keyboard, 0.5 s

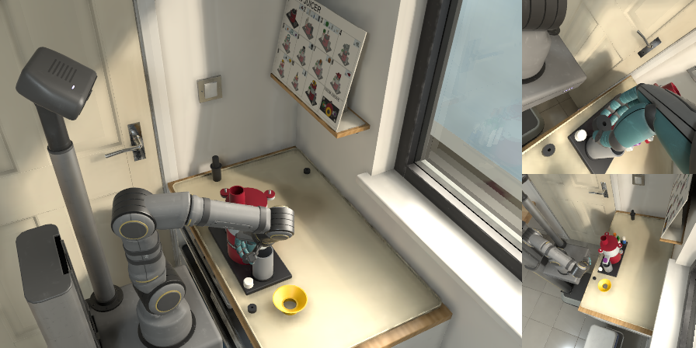R -38 971 885, 1 100 0, -65 1 76, 19, tips 13 23 104, 18 56 105, 3 54 104. Base. Camera 1177, 0 62 78, 100 0 0

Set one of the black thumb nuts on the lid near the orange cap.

> a42 r59 w93 q23 x15
